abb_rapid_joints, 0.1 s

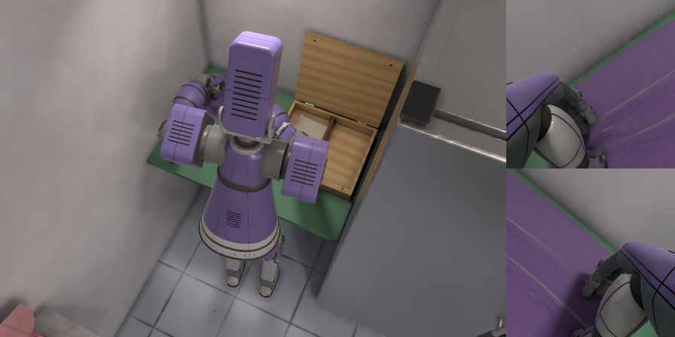R joints 54 -6 -64 60 -1 -69 67, 510 105 15, 0 0 -100, 100 -6 0, 48, tips 14 15 125, 24 71 126, 6 85 125, -10 40 66. L joints 38 31 -18 69 37 -50 -4, 555 313 14, 1 0 -100, -99 12 -1, 28, tips 16 -30 122, 23 -75 125, 6 -70 124, -10 -41 59. Torso joints 511. Base. Camera -643 -246 1687, 45 15 -88, 29 -96 -2
T_ROB_R: MoveAbsJ [53.8,-6.3,-64.1,60.1,-1.1,-69.0,67.2], vmax, fine, tool0;
T_ROB_R: g_MoveTo 47.8;
T_ROB_R: Set_thumb [14.4,15.3,124.8];
T_ROB_R: Set_index [23.6,71.1,125.5];
T_ROB_R: Set_middle [6.1,85.1,125.2];
T_ROB_R: Set_ring [-10.0,40.2,66.2];
T_ROB_L: MoveAbsJ [38.3,30.6,-18.0,69.3,37.1,-50.0,-3.9], vmax, fine, tool0;
T_ROB_L: g_MoveTo 27.8;
T_ROB_L: Set_thumb [16.1,-30.1,122.3];
T_ROB_L: Set_index [23.0,-75.4,125.1];
T_ROB_L: Set_middle [6.4,-70.3,123.9];
T_ROB_L: Set_ring [-9.9,-40.6,59.1];
Set_torso [510.6];
Set_base [0.0,0.0,0.0];

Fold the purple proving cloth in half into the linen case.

T_ROB_R: MoveAbsJ [53.8,-6.2,-63.9,59.9,-0.6,-68.8,66.8], vmax, fine, tool0;
T_ROB_R: g_MoveTo 24.3;
T_ROB_R: Set_thumb [16.4,32.3,121.8];
T_ROB_R: Set_index [22.6,62.1,123.5];
T_ROB_R: Set_middle [6.1,73.1,123.2];
T_ROB_R: Set_ring [-10.0,40.2,63.2];
T_ROB_L: MoveAbsJ [38.2,30.6,-18.1,69.0,37.0,-50.2,-4.0], vmax, fine, tool0;
T_ROB_L: g_MoveTo 13.3;
T_ROB_L: Set_thumb [16.1,-36.1,121.3];
T_ROB_L: Set_index [23.0,-63.4,124.1];
T_ROB_L: Set_middle [6.4,-63.3,122.9];
T_ROB_L: Set_ring [-9.9,-41.3,57.1];
Set_base [0.0,0.2,0.0];
